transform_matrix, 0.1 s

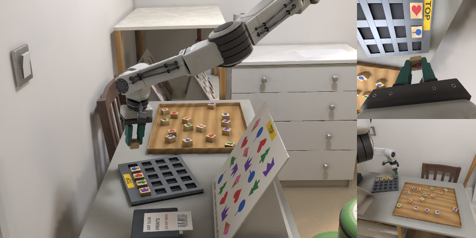R 866 105 102, 16 -8 -98, 86 50 10, 29. Base. Camera 611 1366 660, 8 -93 -36, -100 -7 -3
matrix: -0.480 0.862 0.163 0.866 0.864 0.496 -0.080 0.105 -0.150 0.103 -0.983 0.102; gripper: 0.029
base: 0.000 0.000 0.000

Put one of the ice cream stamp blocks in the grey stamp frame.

matrix: -0.367 0.913 0.178 0.870 0.919 0.386 -0.082 0.121 -0.144 0.133 -0.981 0.073; gripper: 0.000
